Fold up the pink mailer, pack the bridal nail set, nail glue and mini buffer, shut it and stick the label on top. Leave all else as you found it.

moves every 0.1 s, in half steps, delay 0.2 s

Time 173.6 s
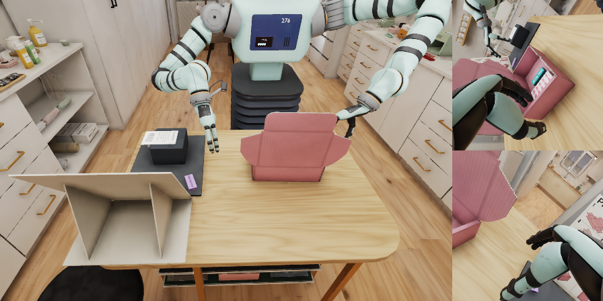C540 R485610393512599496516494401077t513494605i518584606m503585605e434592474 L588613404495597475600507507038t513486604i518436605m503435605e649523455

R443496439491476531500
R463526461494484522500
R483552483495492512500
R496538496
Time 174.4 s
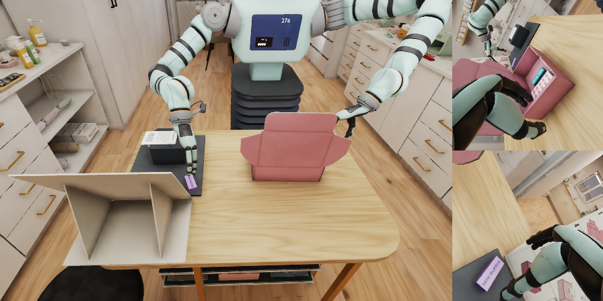C540 R471617379489599490535494406077t513494605i518584606m503585605e435589469 L588613404495597475600507507038t513486604i518436605m503435605e649522455

hold
hold
R502496502
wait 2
R502534502502498502500
R502568500506496503500
R502570500
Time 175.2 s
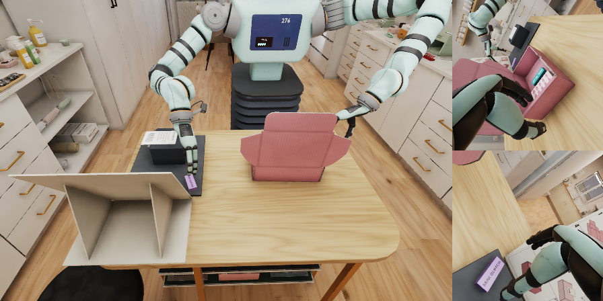C540 R471618378489599490535494406077t513494605i518584606m503585605e436590470 L588613404495597475600507507038t513486604i518436605m503435605e649522455

R502560500502498500500
R500546502
R500536502t500502500i500498500m500497500
R500518502t500507500i500492500m500491500
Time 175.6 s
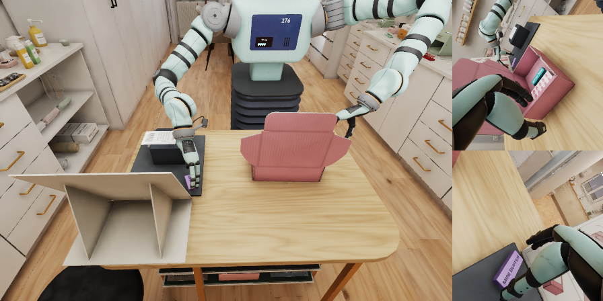C540 R471633378488599493537498407077t513494605i518584606m503585605e439594471 L588613404495597475600507507038t513486604i518436605m503435605e649522455

Rt500511500i500489500m500488500
Rt500510499i500490499m500488500
Rt500509499i500491499m500495500
Rt500499500i500501500m501500500
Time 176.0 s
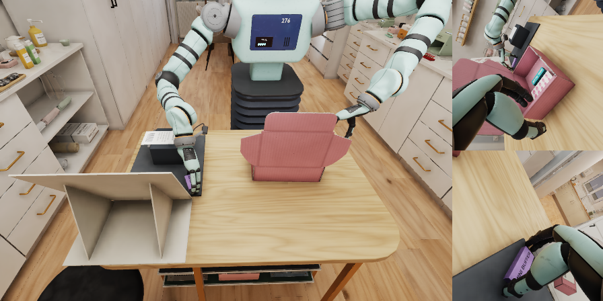C540 R471637378488599493537497407060t513502605i518575606m503575605e440595471 L588613404495597475600507507038t513486604i518436605m503435605e649522455

Rt500508501i500497501m500498500
Rt500517500i500492500m500495499
R500494502t501523498i500486499m500492499
R500478502
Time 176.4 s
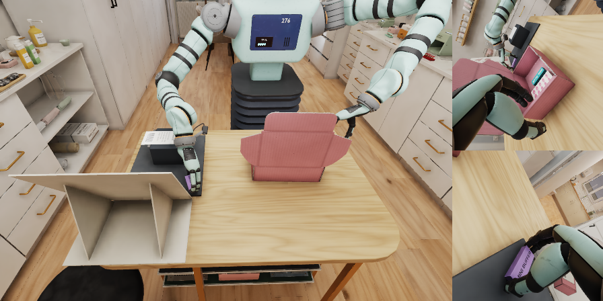C540 R472637378488599493537497407056t513505605i518573606m503574605e440595471 L588613404495597475600507507038t513486604i518436605m503435605e649522455

R500462502t501522497i499485499m500491499e499494494
R502450504
R502442504m500491499
R500436502
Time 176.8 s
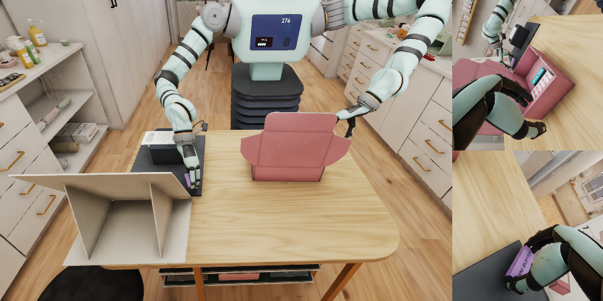C540 R472632378488599493537497407054t513506605i518572605m503573605e439594470 L588613404495597475600507507038t513486604i518436605m503435605e649522455

R500434502
R500424502
R500424502
R500450502
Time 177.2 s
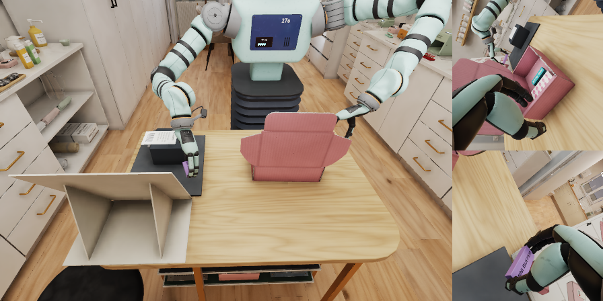C540 R471618378488599492537497407053t513506605i517572605m503572605e436588468 L588613404495597475600507507038t513486604i518436605m503435605e649522455

R500482502
hold
hold
hold
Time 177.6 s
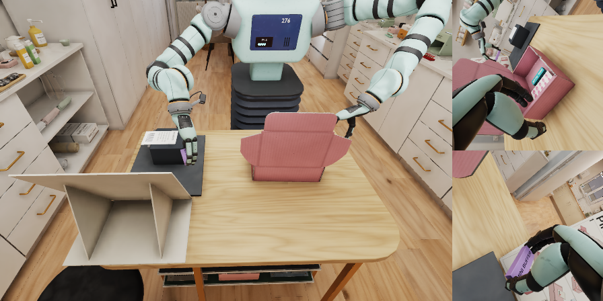C540 R471609378488599493537497407053t513506605i517572605m503572605e435585466 L588613404495597475600507507038t513486604i518436605m503435605e649522455

R533500535500514500500
R565502566500528500500
R574500575500532500500
R576502575502530500500e534534497
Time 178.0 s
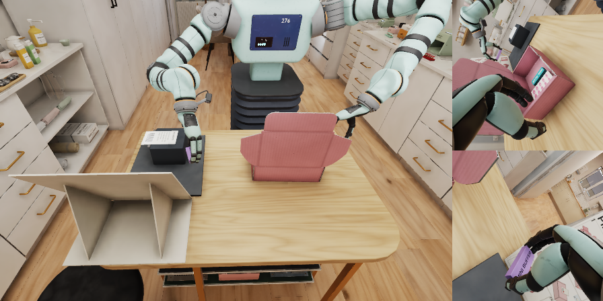C540 R478610385488599494527497404053t513506605i517572605m503572605e435587468 L588613404495597475600507507038t513486604i518436605m503435605e649522455

R579502565502528500500
R584504553500524500500
R587506542500518500500
R592506530502514500500
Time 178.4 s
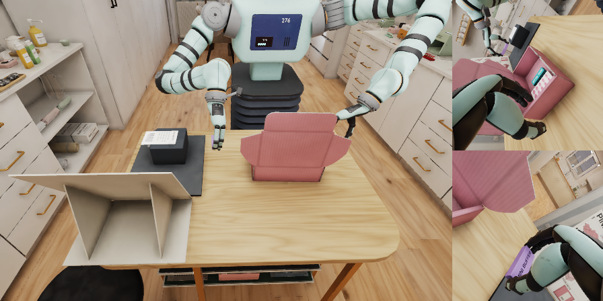C540 R496611400487599496506497400053t513506605i517572605m503572605e444595466 L588613405495597475600507507038t513486604i518436605m503435605e649522455

R597508516502508500500
R600508505500504500500
R598510499
R593516498
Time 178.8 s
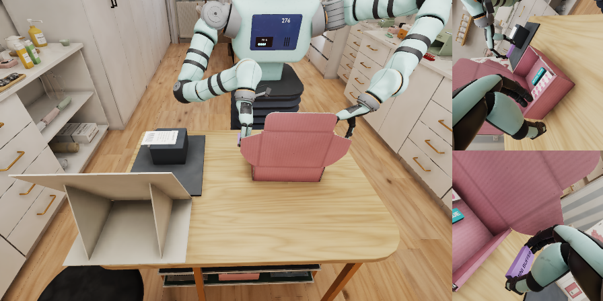C540 R517614403486599498499498400053t513506605i517572605m503572605e463601460 L588613404495597475600507507038t513486604i518436605m503435605e649522455

R571536496e546496482
R547556496e517494489
R520574496e498500500
R502582496e487502507
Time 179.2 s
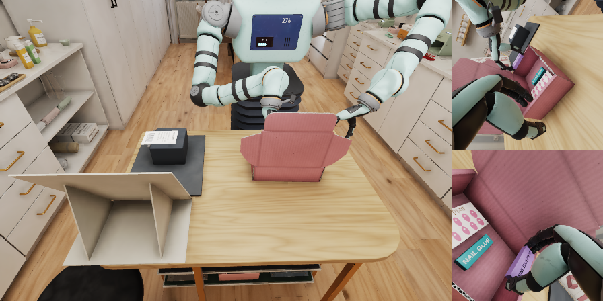C540 R534622402486599498498498400053t513506605i517572605m503572605e475601456 L589613404495597475600507507038t513486604i518436605m503435605e649522455

R496570500e485504507
R494548501t501517499i500489500m500494500e490502505
R496526502t500506500i500496500m500498500
Rt500499500i500501500m500501500
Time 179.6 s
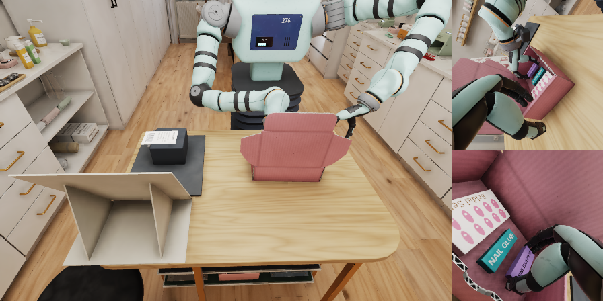C540 R534638401486599498498498400054t513506605i517572605m503572605e473602458 L588613404495597475600507507038t513486604i518436605m503435605e649522455

Rt500499500i500501500m500501500
Rt500498500i500502500m500502500
Rt500498500i500502500m500502500
Rt500495500i500505500m500506500
Rt500494500i500505500m500505500
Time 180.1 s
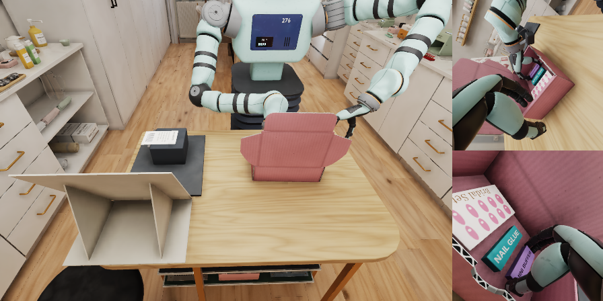C540 R534639401486599498499498400059t513503605i517575606m503575605e473602458 L589613404495597475600507507038t513486604i518436605m503435605e649522455

Rt500494500i500503500
hold
hold
Rt500501500
Rt500502500
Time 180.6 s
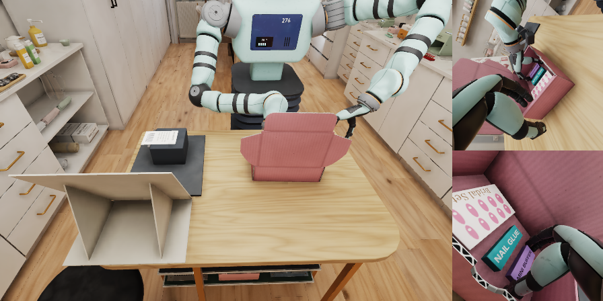C540 R534639401486599498499498400068t513499605i517579606m503580605e473602458 L589613404495597475600507507038t513486604i518436605m503435605e649522455

hold
Rt500502500
hold
hold
hold
R496498502
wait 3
R498468502
R498434502
R495416506500498500500e505490488
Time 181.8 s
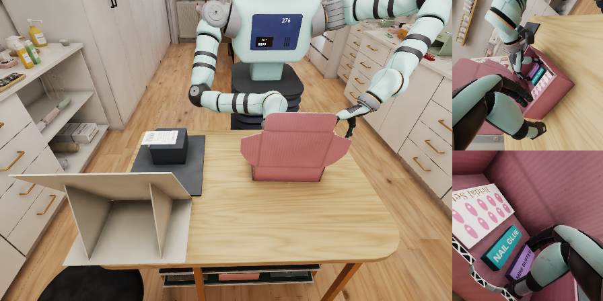C540 R534638401486599498499498400068t513499605i517579606m503580605e473602458 L589613404495597475600507507038t513486604i518436605m503435605e649522455

R491412507500496502500t500502500i500498500m501497500e503488486 L496492504500496502500t500498500i500502500m500502500
R489428507498484502500t500508500i500493500m501492500 L480478504499476510500t500495500
R489450509496470502500t500511500i500489500m500488500 L463462507498456520500t500498500i500501500
R483474507496456504500t500511500i500489500m500488500 L457454508498446524500t500494499i500503500m500502499
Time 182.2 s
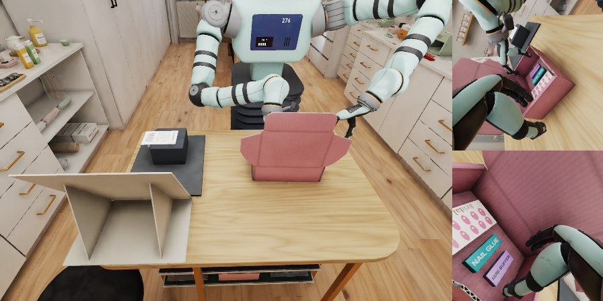C540 R533620402486599497502497400066t513500605i517578606m503579605e472600456 L588612405494597475599509511036t513485604i518437605m503436605e650522456

R481490506494446505500t500511500i500489500m500488500 L455454508498444524500t500501500i500500501m500501500
R481494506494444503500t500510500i500496500m500495500 L455454504498446524500e508512503
R482496504494444503500t500503500i500495500m500495500 L456454500496446524500i500499500e497516492
R482496504494442503500t500503500i500496500m500497500 L452454494492448523500m500499500e488514481
